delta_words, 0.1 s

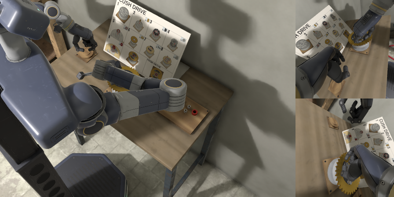R -164 1126 867, 19 98 3, -11 0 99, 8, tips 14 30 108, 18 63 108, 7 43 74, -10 40 66, -21 39 59. L -287 1076 985, 3 97 -26, -99 0 -10, 6, tips 18 -31 106, 18 -62 108, 6 -43 74, -10 -40 66, -21 -39 60. Base. Camera 1226, 0 83 56, 100 0 0

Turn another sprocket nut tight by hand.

R right 20 near 11 tipaway 0 close 2t504502499i500500500m500500499r500500500l500500500 L left 3 away 1 tipaway 0 open 1t500500500i500500500m500500500r500500500l500500500 B500501501
